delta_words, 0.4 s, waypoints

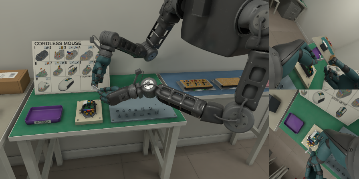R -161 434 790, -1 51 -86, -38 79 48, 18, tips 17 24 106, 17 70 108, 6 44 74, -10 40 66. L -132 453 753, -80 16 58, 54 -24 81, 0, tips 15 -39 124, 17 -53 126, 7 -43 69, -10 -41 62. Base. Camera 587, 2 50 87, 100 -5 0

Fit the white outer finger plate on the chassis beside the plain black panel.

R left 2 down 3 near 3 tipnear 6 ccw 5 tipleft 4 open 1t500499500i500500500m500500499r500500499 L right 0t501496499i500503499m500500501r500500500
